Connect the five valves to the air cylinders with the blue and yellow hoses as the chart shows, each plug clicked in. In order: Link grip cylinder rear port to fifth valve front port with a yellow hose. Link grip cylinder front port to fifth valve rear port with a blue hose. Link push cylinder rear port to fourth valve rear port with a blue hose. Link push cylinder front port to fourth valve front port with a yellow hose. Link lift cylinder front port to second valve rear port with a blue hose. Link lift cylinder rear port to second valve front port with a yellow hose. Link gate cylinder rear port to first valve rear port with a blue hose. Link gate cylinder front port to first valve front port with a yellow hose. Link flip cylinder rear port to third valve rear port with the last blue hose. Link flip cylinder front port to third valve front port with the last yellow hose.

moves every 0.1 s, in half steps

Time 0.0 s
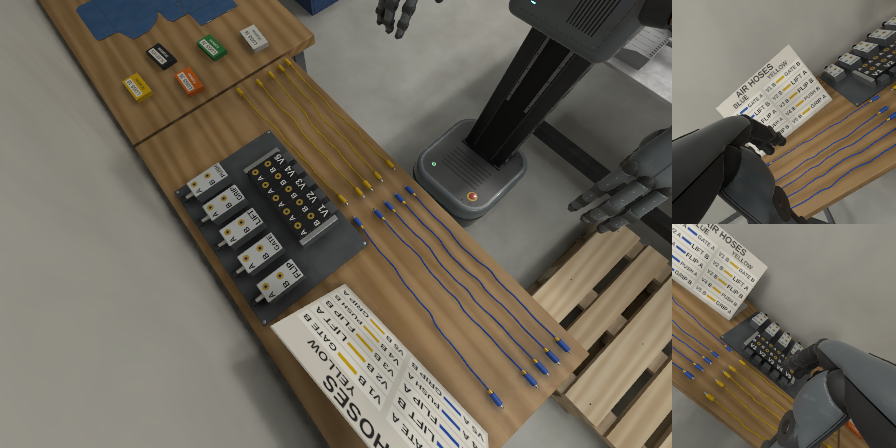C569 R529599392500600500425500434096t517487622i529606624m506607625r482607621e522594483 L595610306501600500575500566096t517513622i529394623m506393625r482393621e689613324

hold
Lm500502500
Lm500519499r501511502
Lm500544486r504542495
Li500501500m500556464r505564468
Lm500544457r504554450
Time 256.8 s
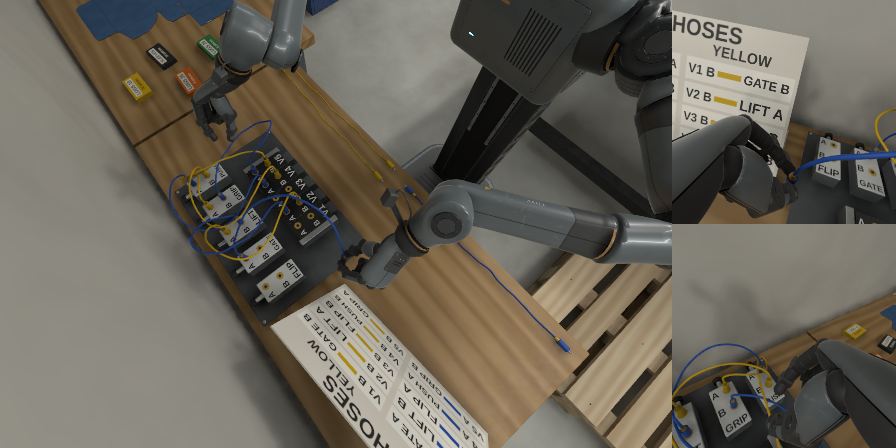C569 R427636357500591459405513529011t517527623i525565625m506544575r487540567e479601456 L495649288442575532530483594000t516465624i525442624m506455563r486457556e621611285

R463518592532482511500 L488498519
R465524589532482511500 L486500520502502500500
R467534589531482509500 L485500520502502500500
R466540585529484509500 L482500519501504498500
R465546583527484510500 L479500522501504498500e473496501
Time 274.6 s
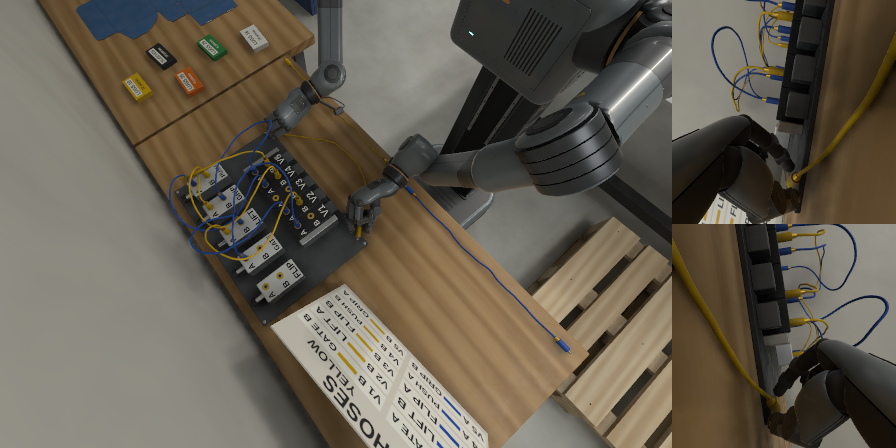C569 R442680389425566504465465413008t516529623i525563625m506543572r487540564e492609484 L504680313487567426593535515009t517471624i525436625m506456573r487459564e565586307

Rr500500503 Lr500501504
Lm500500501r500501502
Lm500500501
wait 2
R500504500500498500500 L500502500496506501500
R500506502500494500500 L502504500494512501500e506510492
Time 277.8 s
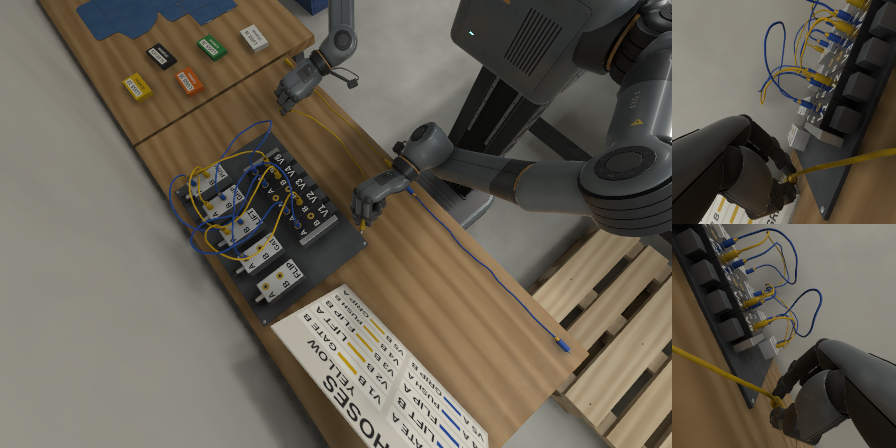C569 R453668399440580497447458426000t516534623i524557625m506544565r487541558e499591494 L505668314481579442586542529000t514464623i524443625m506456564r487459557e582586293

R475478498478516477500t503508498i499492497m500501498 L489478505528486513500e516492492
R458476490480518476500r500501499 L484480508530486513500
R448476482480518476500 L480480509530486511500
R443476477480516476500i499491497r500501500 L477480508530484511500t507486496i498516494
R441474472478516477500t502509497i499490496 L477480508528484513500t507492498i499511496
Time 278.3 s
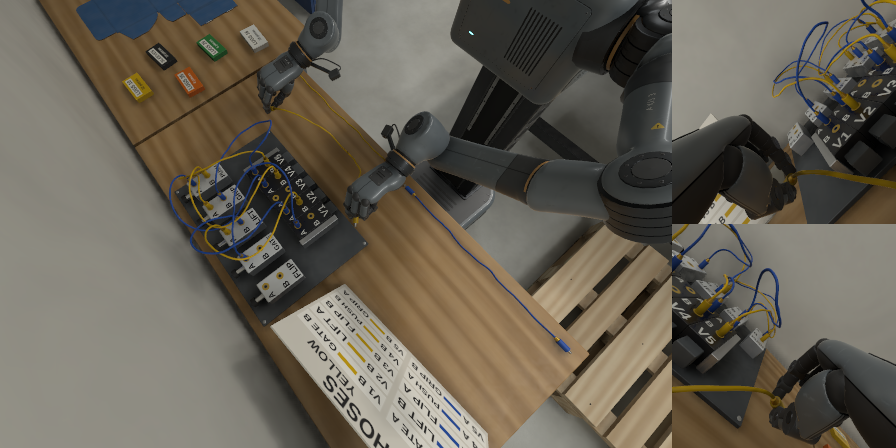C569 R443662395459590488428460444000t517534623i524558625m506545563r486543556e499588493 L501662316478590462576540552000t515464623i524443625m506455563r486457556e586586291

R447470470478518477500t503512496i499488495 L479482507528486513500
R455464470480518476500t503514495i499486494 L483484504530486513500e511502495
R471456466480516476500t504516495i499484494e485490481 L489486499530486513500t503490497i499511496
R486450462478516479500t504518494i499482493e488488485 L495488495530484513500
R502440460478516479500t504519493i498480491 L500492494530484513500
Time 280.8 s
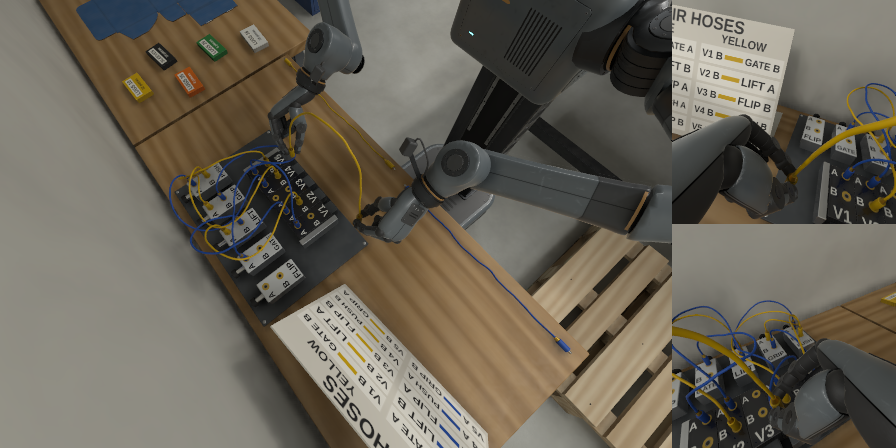C569 R463650354507574433402516508001t517534623i524558625m506545563r486543556e485602474 L504649308440574530528484595000t516465623i524443625m506455563r486457556e620589283

Lt505483494
hold
Lt505487496i499514494e506522499
Lt505491497i499511496e512544497
Le510554499
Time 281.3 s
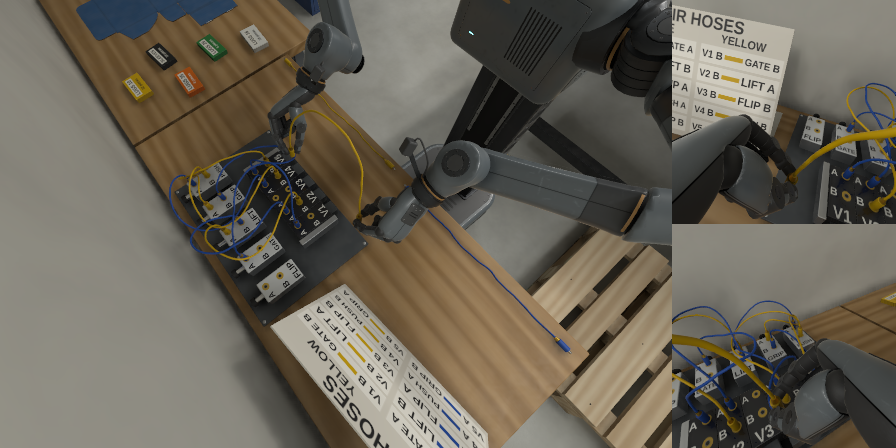C569 R463650354507574433402516508001t517534623i524558625m506545563r486543556e485602474 L504649309440574530529484595000t516465623i524443625m506455563r486457556e621593283

L501500498e509554502
Lt503490497e509554504
L502500500500498500500e512558505
L500500500e508562508
L501502498e507564513
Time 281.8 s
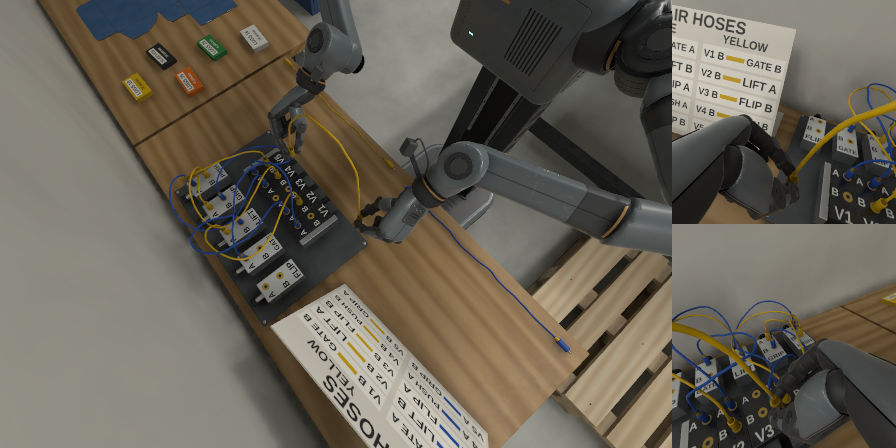C569 R463650354507574433402516508001t517534623i524558625m506545563r486543556e485602474 L504649309440574530528484595000t517466623i524443625m506455563r486457556e624608284

Le507548511
hold
hold
hold
Rt500509497i499490496
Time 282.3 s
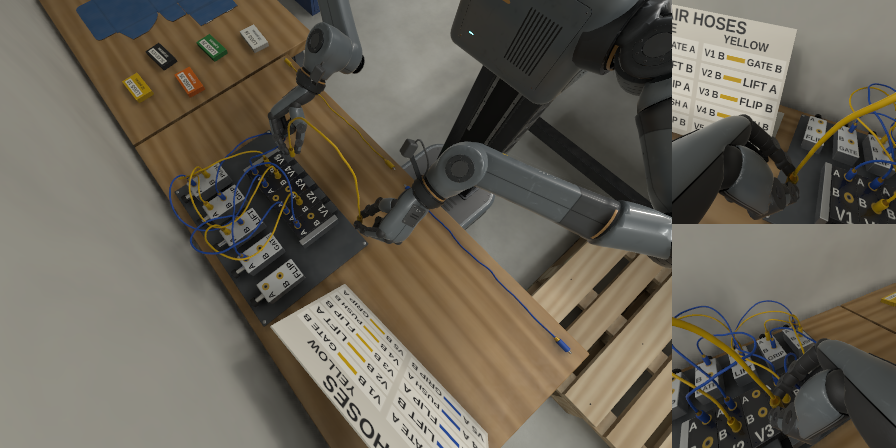C569 R463650354507574433402516508001t517534623i524558625m506545563r486543556e485602474 L504649308440574530528485595000t517466623i524443625m506455563r486457556e624614286

hold
hold
hold
hold
hold
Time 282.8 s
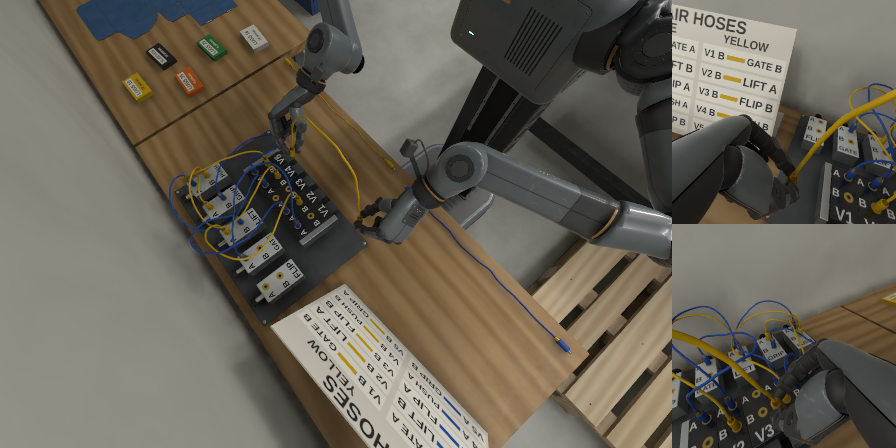C569 R463650354507574433402516508000t515534623i524557625m506545563r486543556e485602474 L504649308440574530528485595000t517466623i524443625m506455563r486457556e624614285

hold
hold
hold
hold
hold
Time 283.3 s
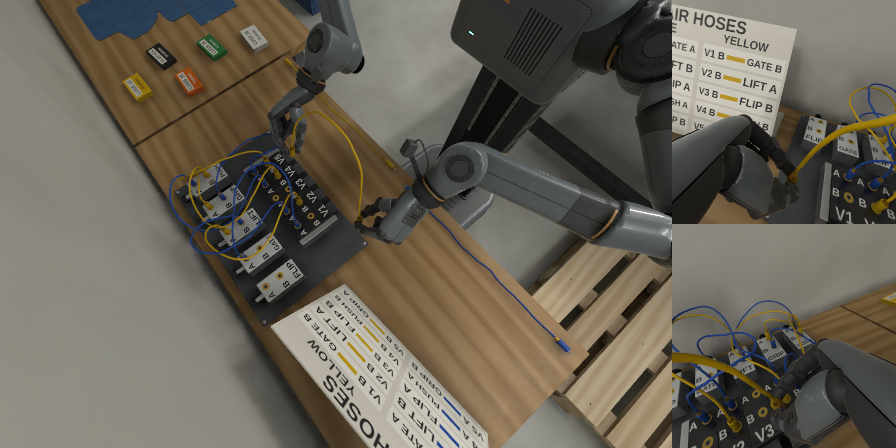C569 R463650354507574433402516508000t515534623i524557625m506545563r486543556e485602474 L504649308440574530528485595000t517466623i524443625m506455563r486457556e624614285

hold
hold
R495482489 L502500493
R487464474 L505500486
R480450464500500498500 L507500478t501490497i499511496
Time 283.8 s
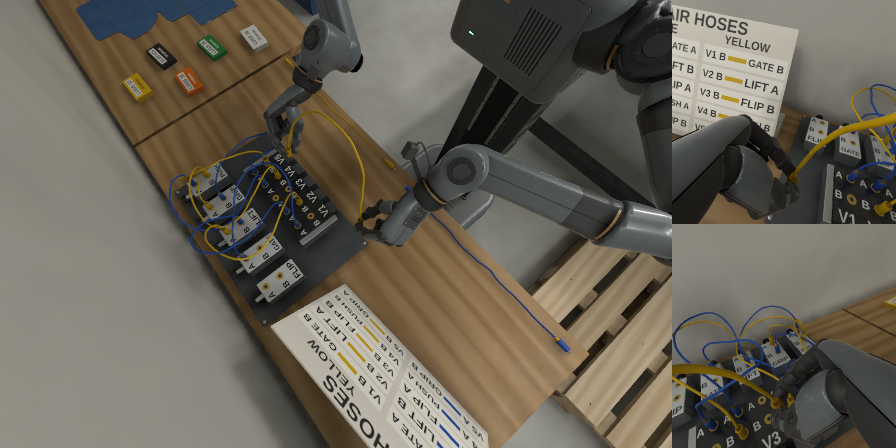C569 R462645350507574433402516507000t515534623i524557625m506545563r486543556e484602472 L505650307440574530528485595000t517466623i524443625m506455563r486457556e625614285

R475442457 L507500471
R466442447500500494500 L510498466
R454450441499500490500 L513500464
R438476442497500486500t503510497i499489496 L513502455
R426502443496500484500t503512497i499487495 L512502451
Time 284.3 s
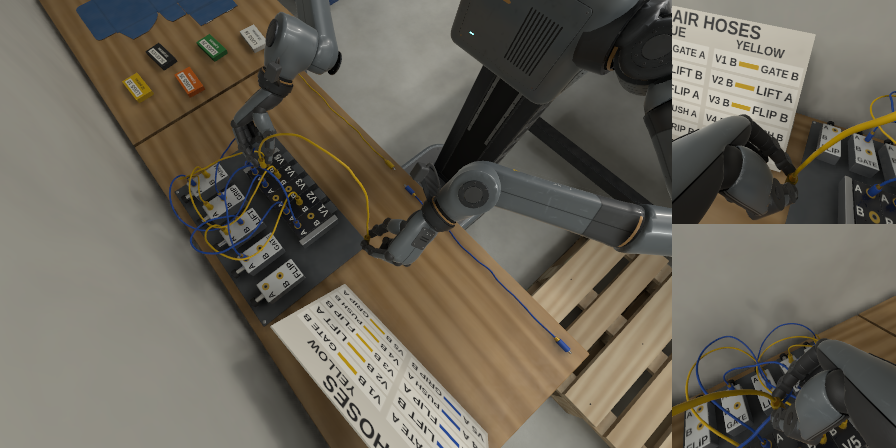C569 R449634336514572432403525507000t515534623i524557625m506545563r486543556e480601458 L508650296440574530528485595000t516465623i524443625m506455563r486457556e631610285

R429522442497500488500t503514496i499485494e489516433 L511500454
R445534438499500494500t504516495i499483493e493516430 L509498461
R470552438500502498500t504518494i499482492 L506498474
R491568438t504520493i498480491 L505500486
R502576442
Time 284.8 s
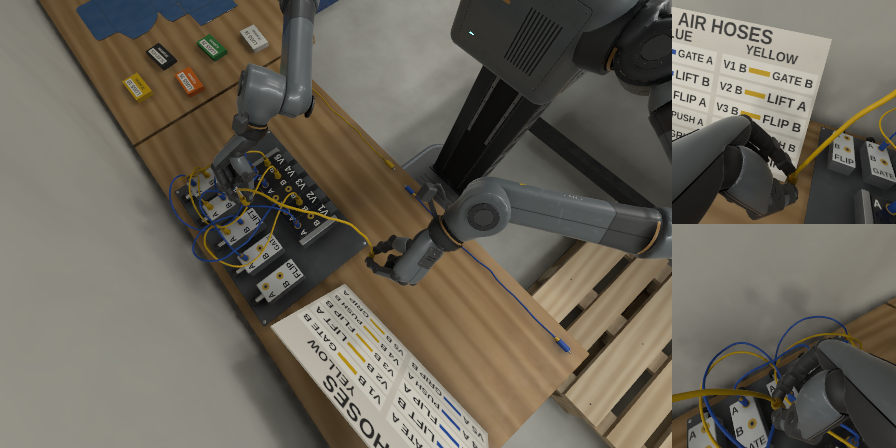C569 R440646319518571432405530507000t513535623i524556625m506545563r486543556e478607440 L510650289440574530528484595000t516465623i524443625m506455563r486457556e635607286

R508576449 L500500500
R510566456498500500500
R507556463
R505542472e509516469
R504530483 Lt504490498
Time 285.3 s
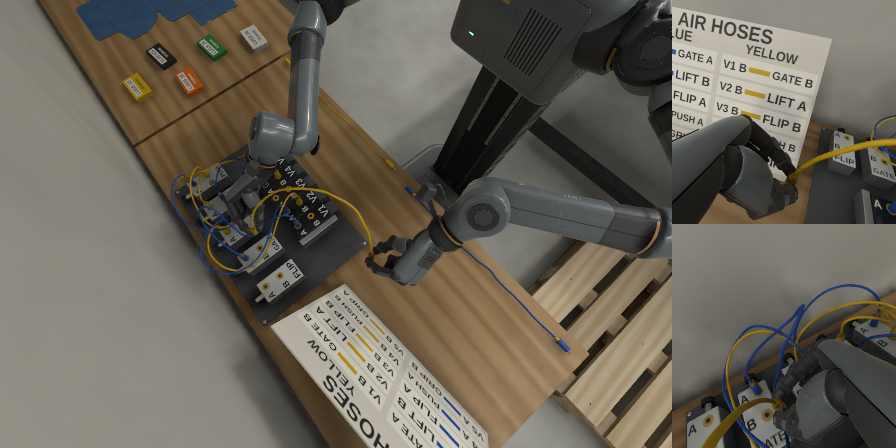C569 R441661308518571431405530506000t512535623i524556625m506545563r486543556e481615428 L509650289440574530528484595000t516465623i524443625m506455563r486457556e635607286

R502514491t506517495i499483493
Rt505510497i499489496
Rt505508498i499490497
Rt505509498
Ri499489496
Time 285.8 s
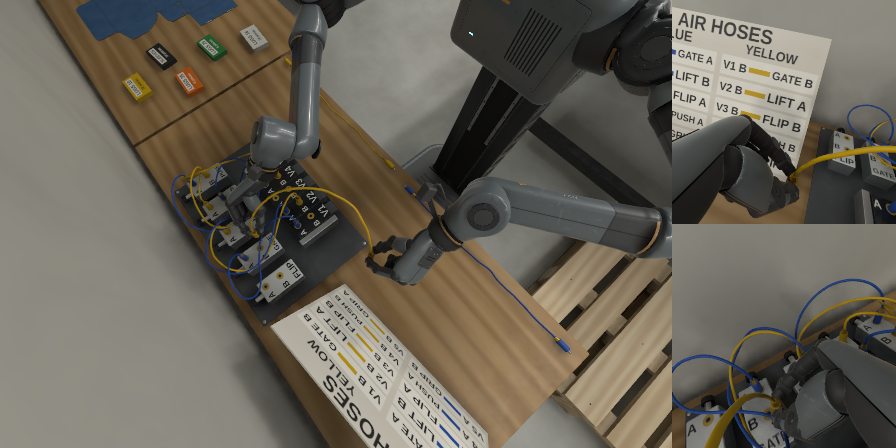C569 R441662308517571431405530506000t514534623i524556625m506545563r486543556e482616427 L509650289440574530528485595000t517466624i524443625m506455563r486457556e635607286

hold
hold
hold
hold
hold
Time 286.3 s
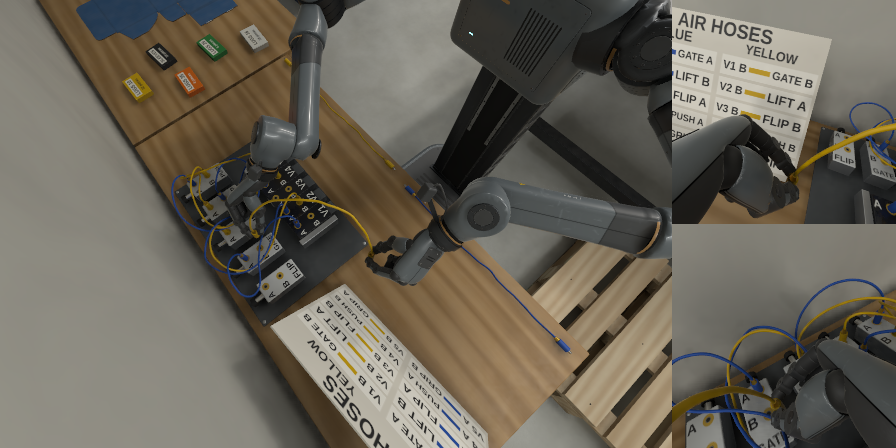C569 R442662308517571431405530506000t514534623i524556625m506545563r486543556e482616427 L509650289440574530528485595000t517466624i524443625m506455563r486457556e635607286

R500504485499500496500
R499510473499500494500
R501514471499500494500
R500514477499500496500
R499512488
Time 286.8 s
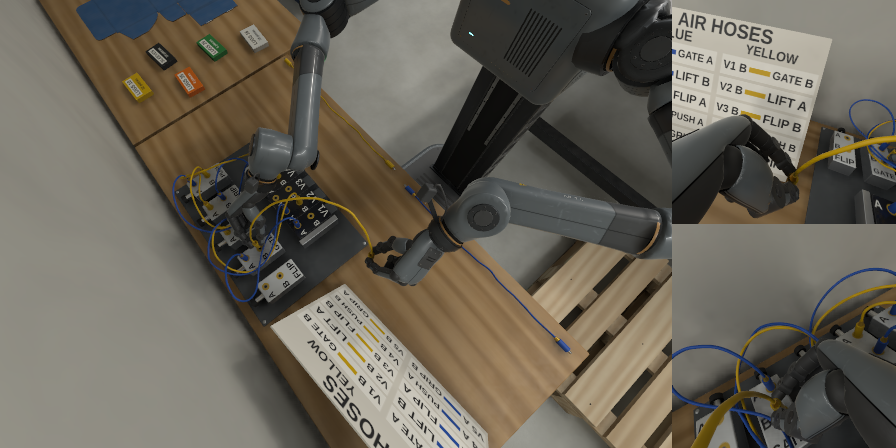C569 R442665302520569431406534506000t514534623i524556625m506545563r486543556e484617421 L509650289440574530528484595000t517466624i524443625m506455563r486457556e635607286

R499512496500502498500
R500512500
R500510500500500500500
R500510500
R500512500
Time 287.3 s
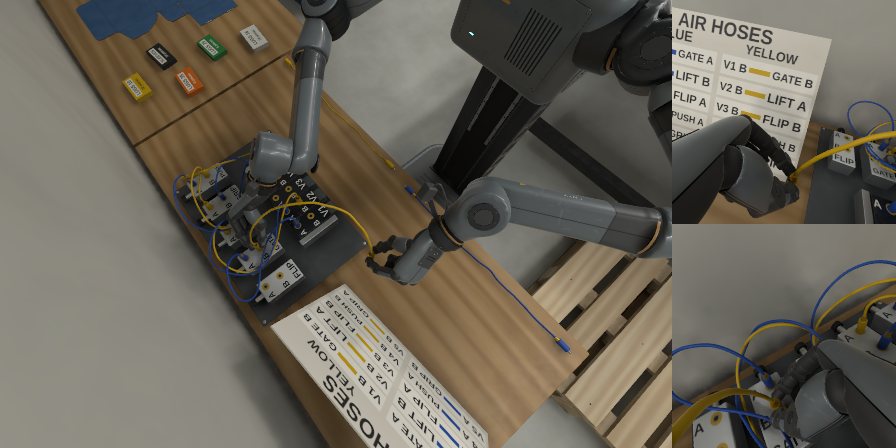C569 R442667302520569430406534506000t515534624i524556625m506545563r486543556e485618420 L510650289440574530528485595000t517466624i524443625m506455563r486457556e635607286

R500512502t503513496i499487495
R500514502t504516495i499485494
R500514500t504518494i499483493
Rt504520494i499482492
Rt504522492i498480490
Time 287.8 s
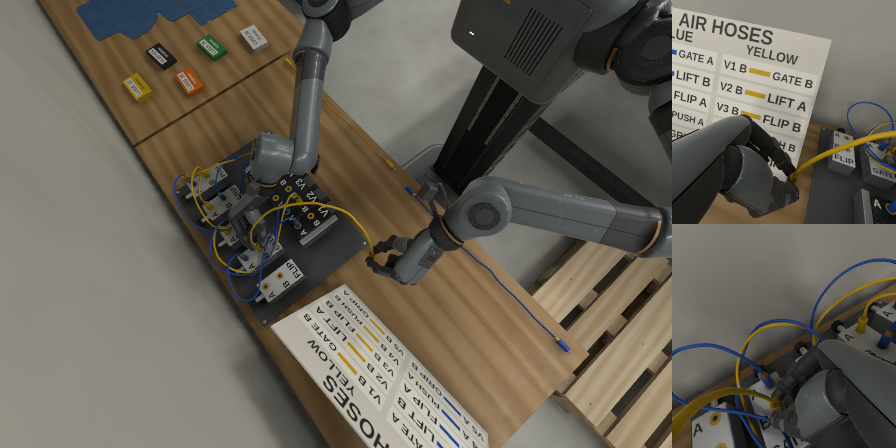C569 R442668302520569430406534506000t515534624i524555625m506545563r486543556e485619419 L510649289440574530528485595000t517466624i524443625m506455563r486457556e635607286

Rt504523492i498479490
hold
hold
hold
hold
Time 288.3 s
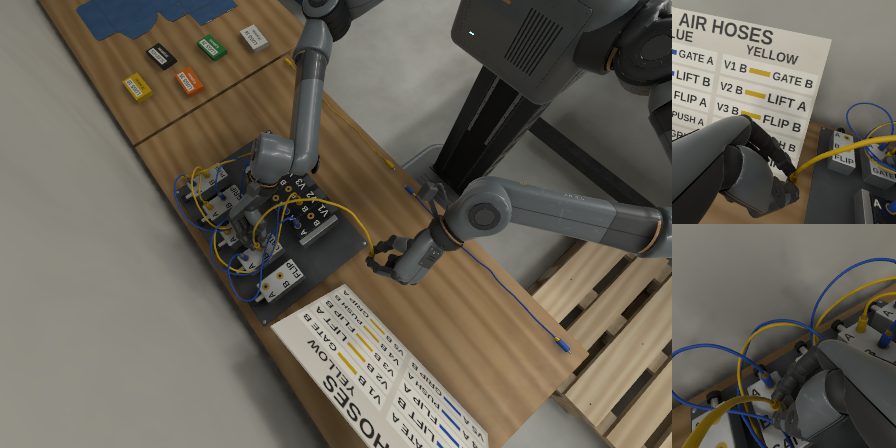C569 R442668301520569430406534506000t513534623i524554625m506545563r486543556e485619419 L510649289440574530528485595000t517466624i524443625m506455563r486457556e635607286

hold
hold
R499514502
R497516503
R497520503
R497522503
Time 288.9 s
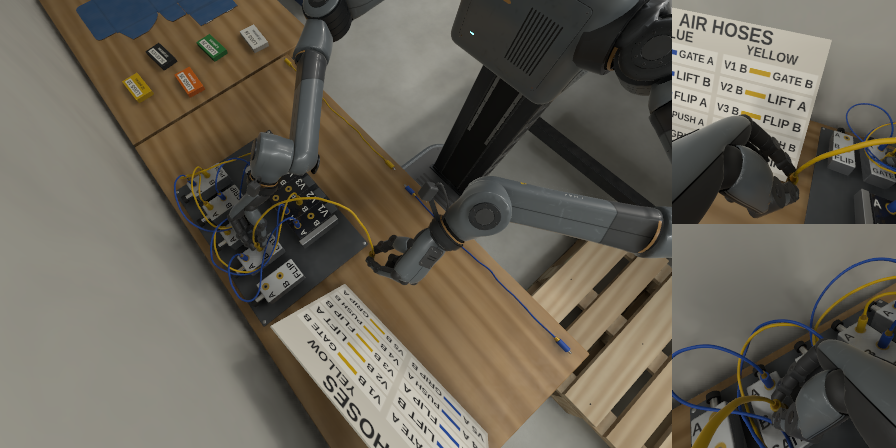C569 R442668302520568430406534506000t513534624i524554625m506545563r486543556e485619420 L510649289440574530528485595000t517466624i524443625m506455563r486457556e635607286

R497524503
R497528503 Lt502490496
R497530503
R497530503
R496532501
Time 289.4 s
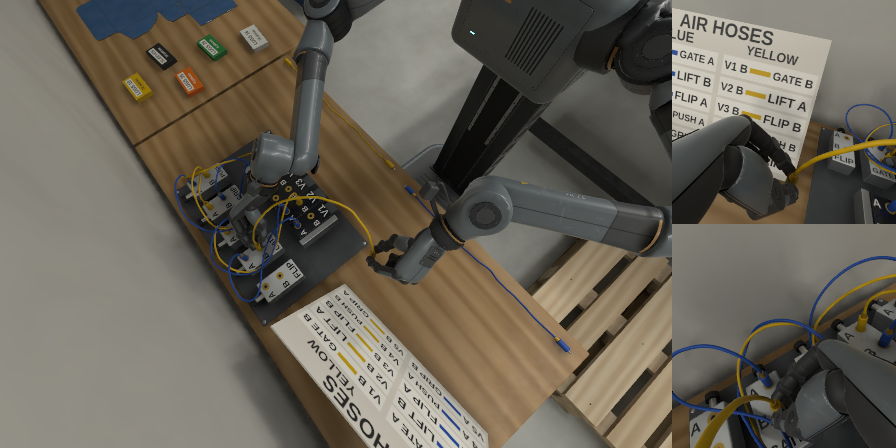C569 R441669302520568430406534505000t513533624i524554624m506545563r486543556e485620420 L510649289440574530528485595000t516466623i524443625m506455563r486457556e635607286

hold
R499524502
hold
hold
R499524502
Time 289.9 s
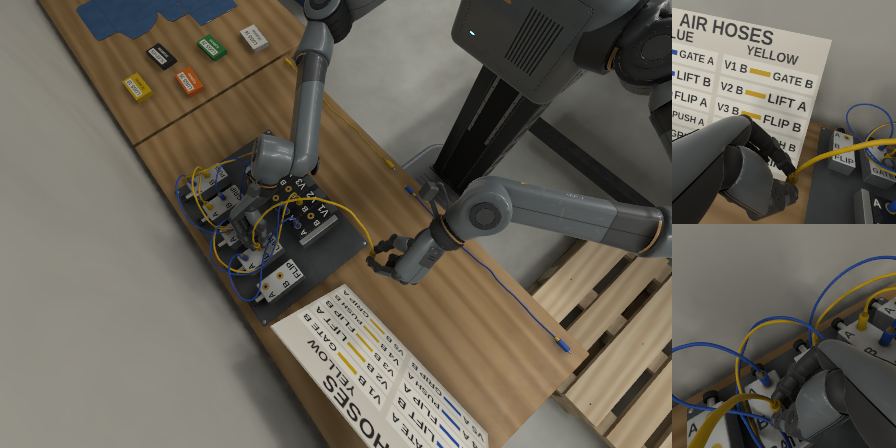C569 R441670302520568430406534506000t513533624i524553624m506545563r486543556e485620419 L510649289440574530528485595000t516466623i524443625m506455563r486457556e635607286

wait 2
R499516502
R499508502
R499502502
R499498502e496490501
R499498502t505517494i499488494m500500503r500499502
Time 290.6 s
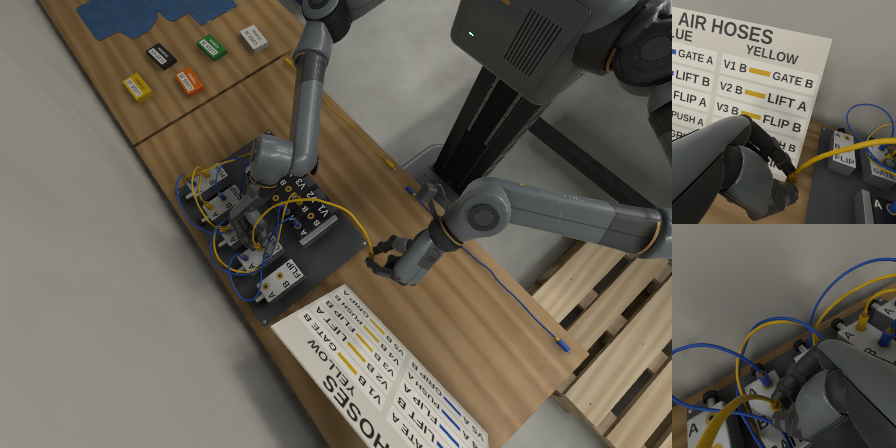C569 R441669302521569431406534506000t513534624i524554624m506545563r486543556e485619420 L509650289440574530528484595000t516466623i524443625m506455563r486457556e635607286

Rt505504498i500501498m500498507r500498506
Rt504495500i501510500m500500508r500498506
Rt504493500i501511500m500500506r500499505
Rt504493500i501511501m500500506r500499505
Ri501505501r500499504
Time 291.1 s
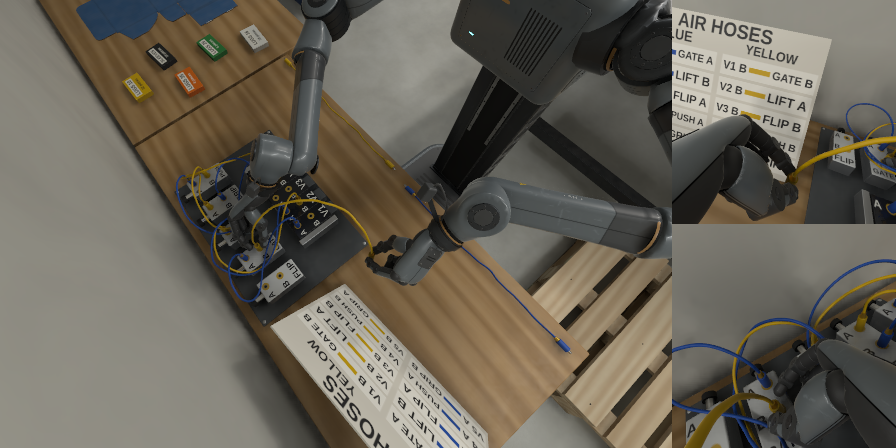C569 R441669302520569431406534506010t517528623i525565624m506544572r487541564e485619420 L509650289440574530528485595000t516466623i524443625m506455563r486457556e635607286

Rt501499500i500501500m500500504
R500498502t499501500i500499500r500500502
R499490511 L499500502
R496480524i500499500m500500501 L495500505
R493464537 L494500508
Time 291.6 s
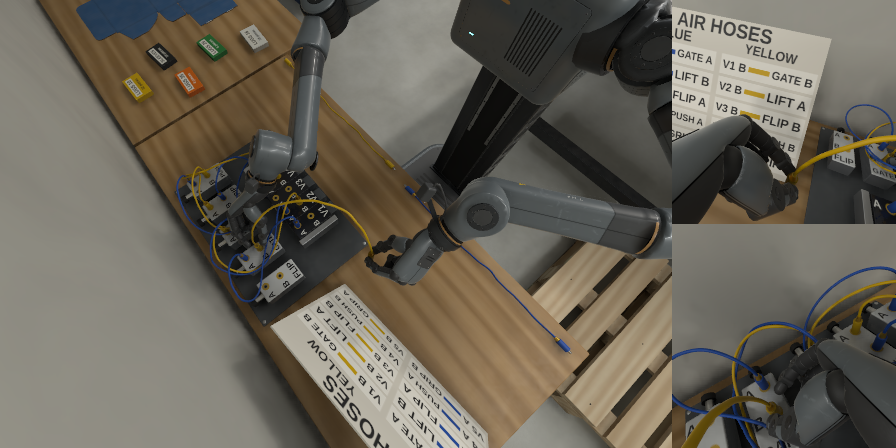C569 R441667304520569431406534506011t517527623i525566625m506544576r487540567e484618422 L509650289440574530528484595000t516466623i524443625m506455563r486457556e635608286

R491450546m500500499 L492500510
R491434554 L492498510500502500500
R492424558e481460563 L494498510
R491418562e484452566 L494500510
R493418564 L492500510
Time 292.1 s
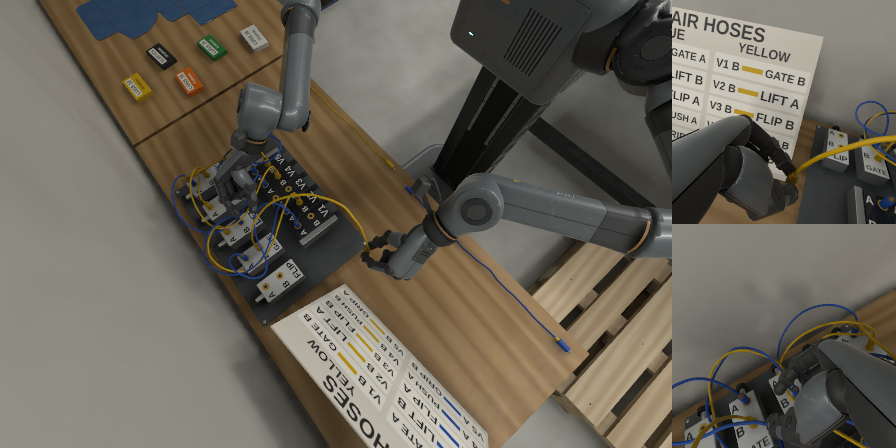C569 R438650319520569430406534507011t517527623i525565625m506544575r487540567e479609438 L507650292441574531529484594000t516466623i524443625m506455563r486457556e632609285

R498426573498498500500 L488500511
R502436580496496501500 L487500514500502500500
R509456591494492500500 L484500518e481506499
R519476598492490500500 L481500523502502500500e477504498
R526496601490488502500 L478500526
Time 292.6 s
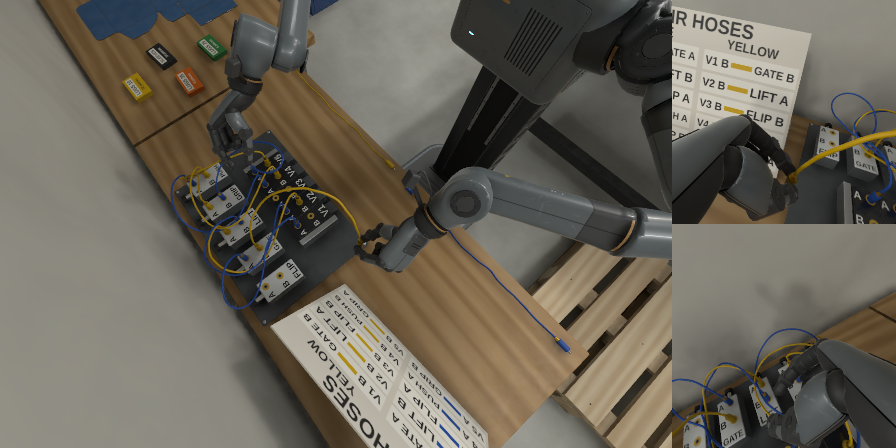C569 R440635341522566428406533501011t517527623i525565625m506544575r487540567e481601463 L503650296441574532530484594000t516466623i524443625m506455563r486457556e628611285

R528508602488486503500 L474498529500504502500
R524516601484482502500e556446608 L471496530500506502500
R522524602480480503500 L467496533502508500500t504490498
R521532600480480503500 L460494539504508499500e457508503
R522536594482480502500 L458490537502508501500e453500504
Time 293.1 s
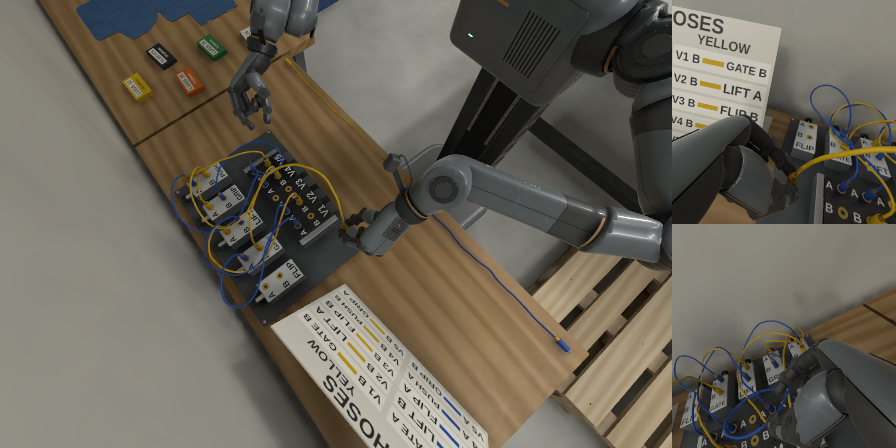C569 R446640368531556423406528483011t517527623i525565625m506544575r487540567e495587488 L495649305443574536536482592000t517466623i524443625m506455563r486457556e618615285

R515530568486484501500 L465500532502506501500e462508505
R508520539490492502500 L474512521502504500500
R506512523494494501500 L479516516
R506514523496494501500 L481518513
R504512526496496501500 L481516515500502502500
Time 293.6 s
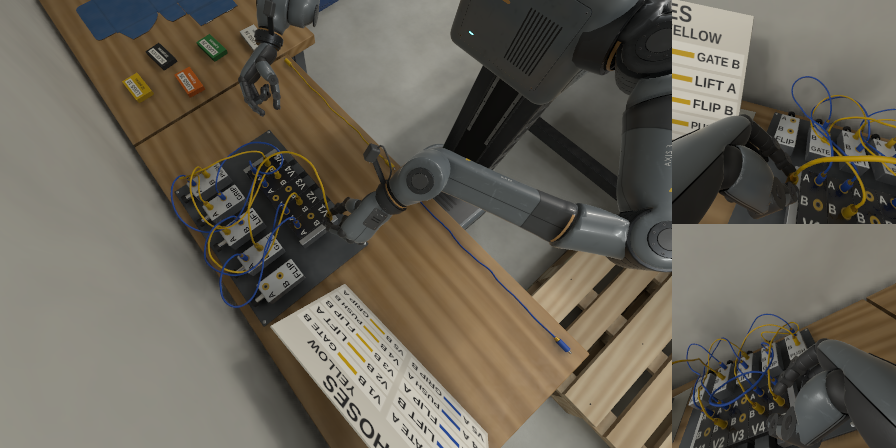C569 R449645380536550421407524472011t517527623i525565625m506544575r487540567e501580493 L487651311444573539539481590000t517466624i524443625m506455563r486457556e610618287

R504512526496496499500 L478520518
R506512523496494499500e505496503 L473538523
R505510519496492501500 L471548524500500500500
R513504511496492499500 L476546519t502489497i499512496
R508490506496494501500 L482524511
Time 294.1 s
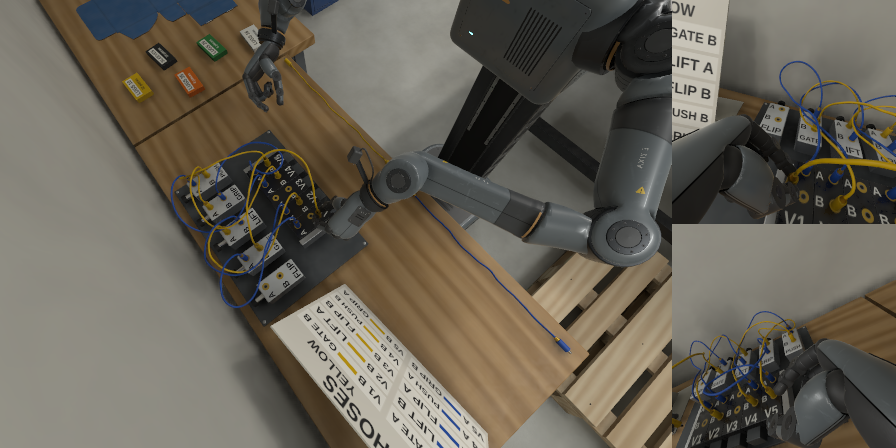C569 R450648385538547421408523469011t517527623i525565625m506544575r487540567e502578494 L480660316444573540540481590000t517466624i524443625m506455563r486457556e603624291

hold
R502498501 L500502502i499512495
hold
hold
hold
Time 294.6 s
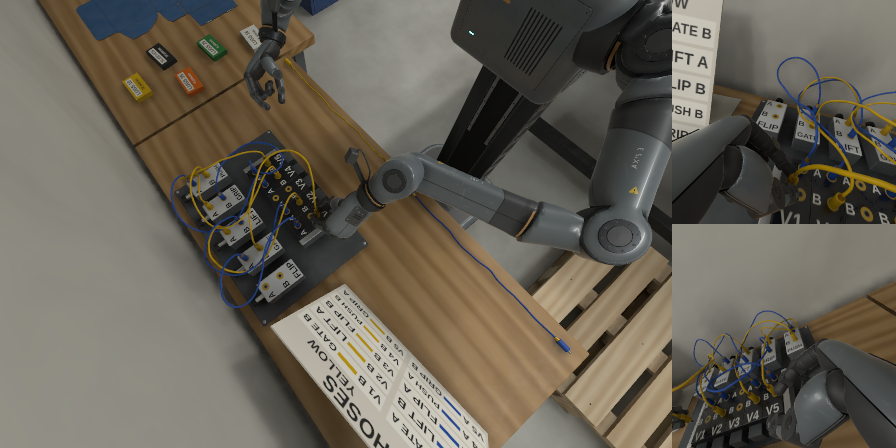C569 R450648386539547421408522468011t517527623i525565625m506544575r487540567e502578494 L479662317444573540540481590000t516466624i524443625m506455563r486457556e602625291

L487506507503500497500e484496502
L476514512505500495500e468496506
L474516513504500493500
L480514511505500495500
L489514507
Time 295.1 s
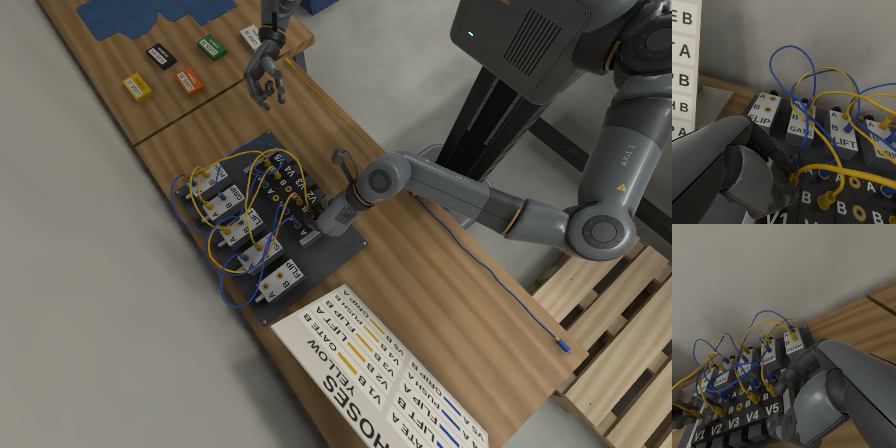C569 R450648386539547421408522468011t517527623i525565625m506544575r487540567e503578494 L475665319447574542539477589000t516466624i524443625m506455563r486457556e596625293

L499514502
L501512498
L500510500
L500510500
L500512500
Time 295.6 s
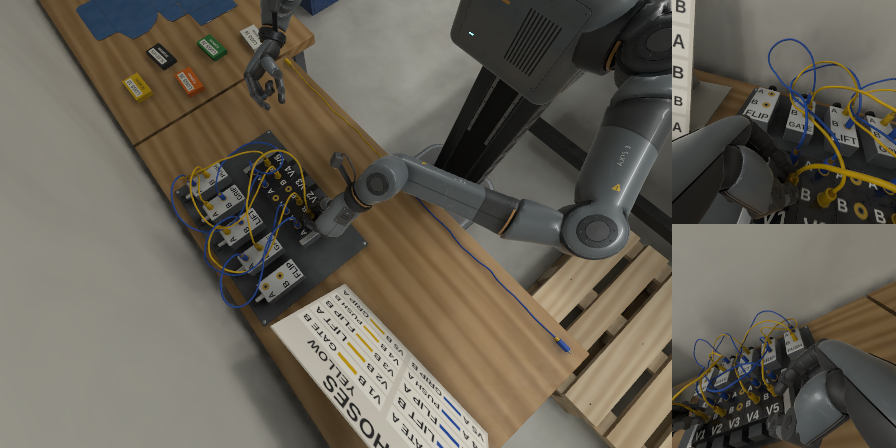C569 R451648386539547421408522467011t517527623i525565625m506544575r487540567e503578494 L474668320447573543539476589000t517466624i524444625m506455563r486457556e596627294

L500514500t503486495i499513495
R500500500 L500514500t503483494i499515494
L502514500t503481494i498516493
Lt503480493i498519492
Lt504478492i499521491
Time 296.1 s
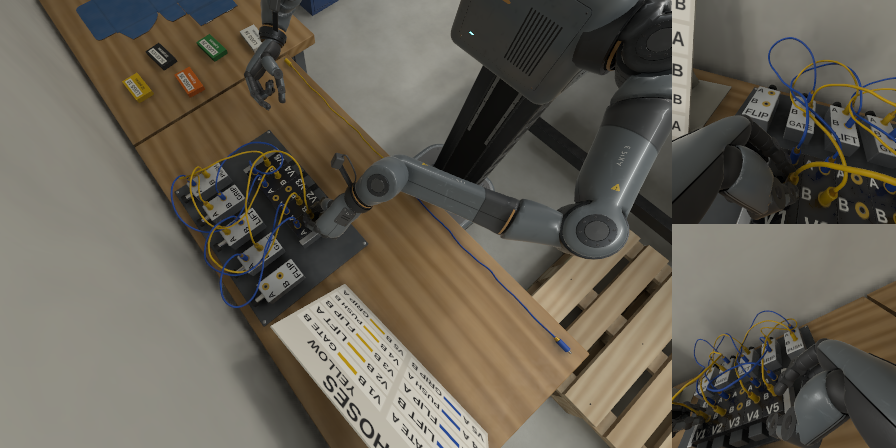C569 R451647386539547421408522467011t517527623i525565625m506544575r487540567e503578494 L474669320447573543539477589000t517466623i524444625m506455563r486457556e596627294

hold
Li498520490
hold
hold
L500510500
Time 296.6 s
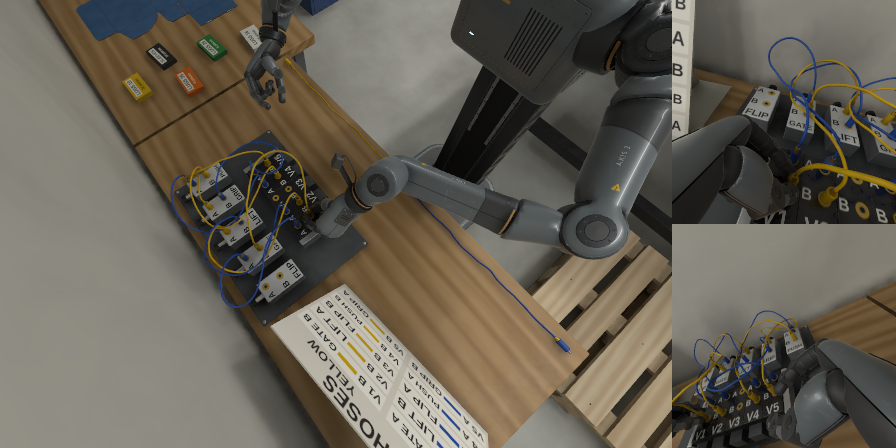C569 R451647386539547421408522467011t517527623i525565625m506544575r487540567e503578494 L474669320447573543539477589000t516466623i524444625m506455563r486457556e596627294

hold
L500512500
L500514498
L501518498
L501520498
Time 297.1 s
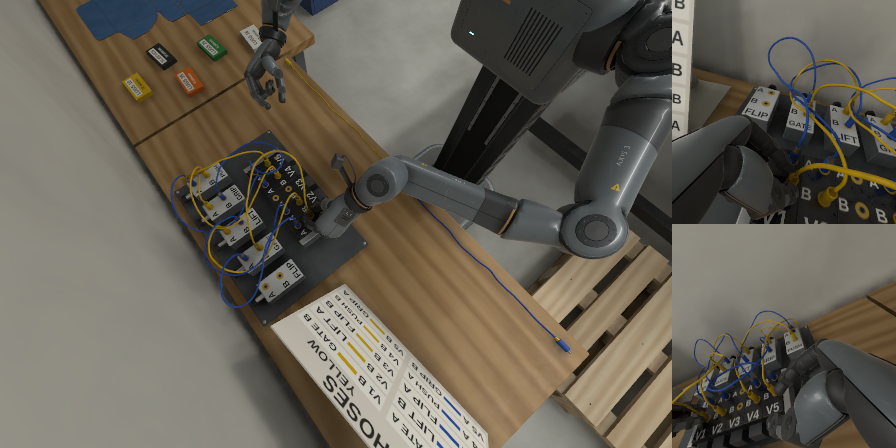C569 R451647386539547421408522467011t517527623i525565625m506544575r487540567e503578494 L474669320447573543539477589000t517466624i524444625m506455563r486457556e596628294

L501522498
L500524498
L500528498
L501528498
L501530498t502478492
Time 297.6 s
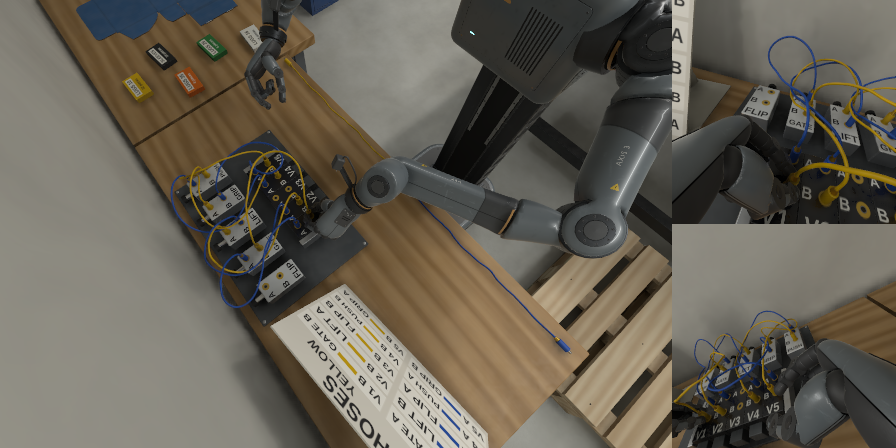C569 R451647386539547421408522467011t517527623i525565625m506544575r487540567e503578494 L474671320446573543539477589000t517466624i524444624m506455563r486457556e596628295

L500524498
L500524498
hold
hold
hold
hold
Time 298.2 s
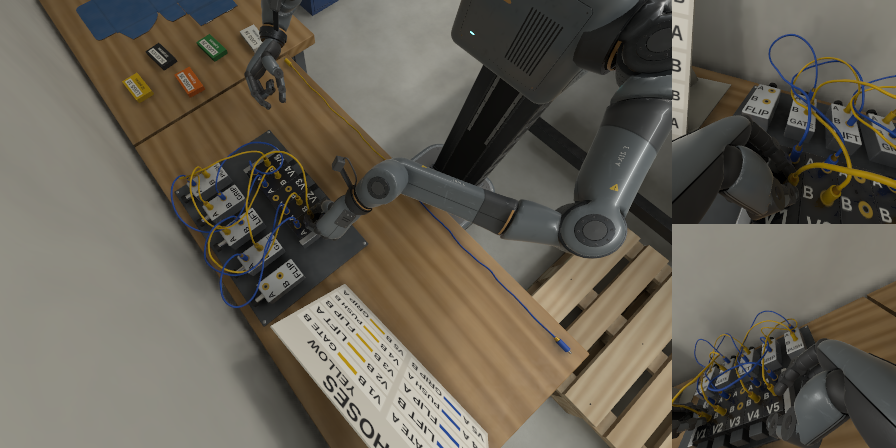C569 R451647386539547421408522467011t517527623i525565625m506544575r487540567e503578494 L474671320446573543540477589000t516466624i524445624m506455563r486457556e596629295

L501514498
L501506498
L500500498
L500496500t503483495i499515494
L502496500500500498500t502494498i500505498
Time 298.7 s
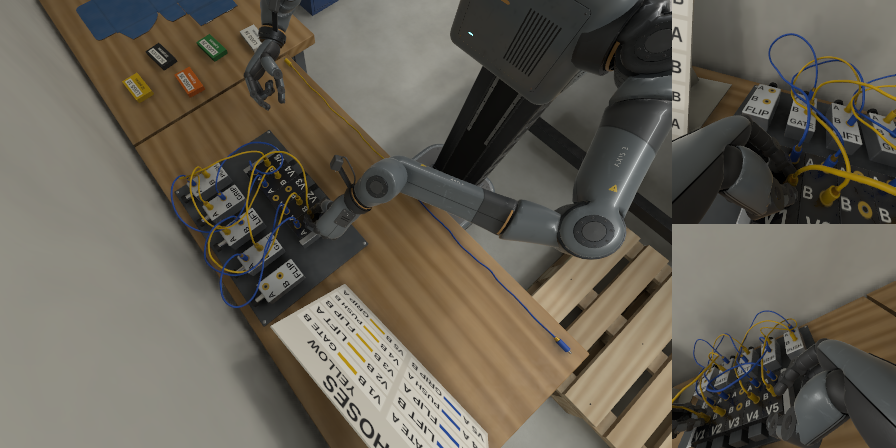C569 R450648386539547421408522468011t517527623i525565625m506544575r487540567e503578494 L474670320447573543539476589000t515466623i524444625m506455563r486457556e596628294

L501496498t501501500i500499500
Lt501502500
Lt501502500i500499500
L500498500t501502500i500498500
Lt501505500i501494500m500500502r500501502
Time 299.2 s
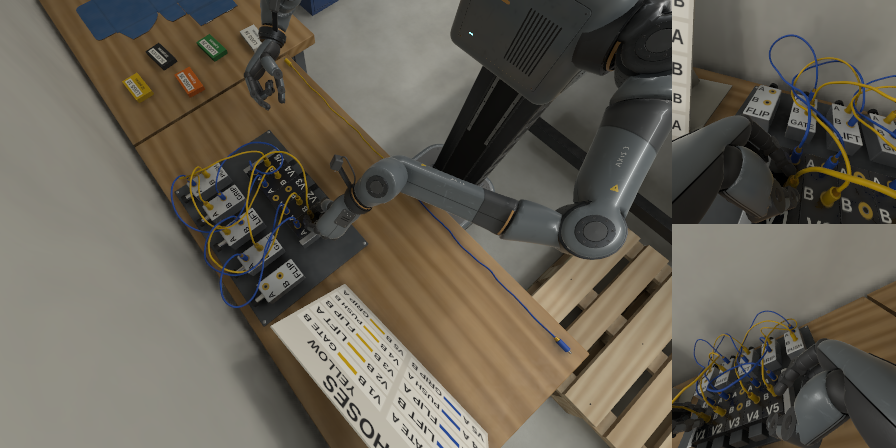C569 R451647386539547421408522467011t517527623i525565625m506544575r487540567e503578494 L474670319448574543539476589005t516470624i524442625m506455563r486457556e596628294

Lt501505500i501493500m500501505r500501505
Lt501503500m500502507r500501505
Lm500501508r500501505
Lt500499500m500500506r500501505
R500500500 Lt500499500i500499500m500499504r500501504
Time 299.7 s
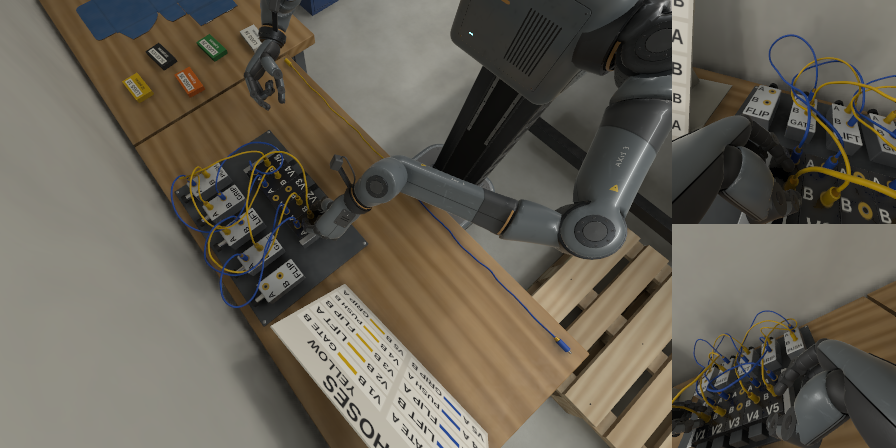C569 R451648386539547421408522467011t517527623i525565625m506544575r487540567e503578494 L474670319448574543539476589011t517473624i525436625m506456573r487459564e596628294

Lr500501504
Lm500500501
Re504510507
hold
Re504512507
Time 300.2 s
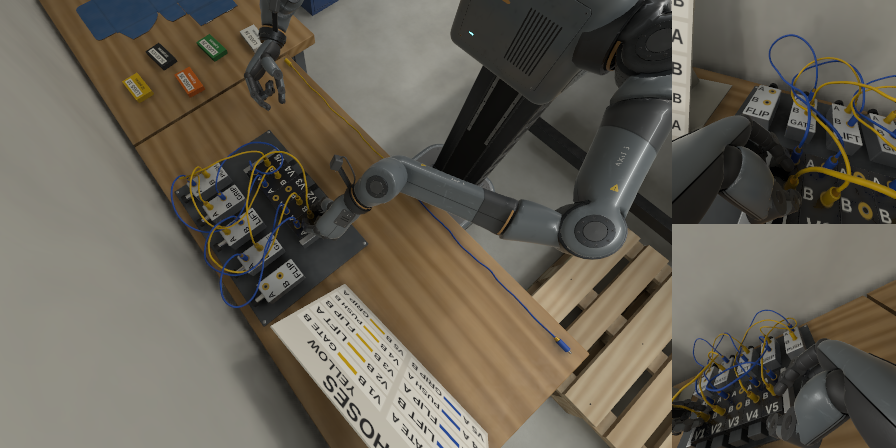C569 R451648386540547421408522467011t517527623i525565625m506544575r487540567e503580495 L474670319448574543539476589011t517473624i525435625m506456575r487460567e596628294

Re507514511
R500500500
Re504516509
R498498500e505524511
Re507524513
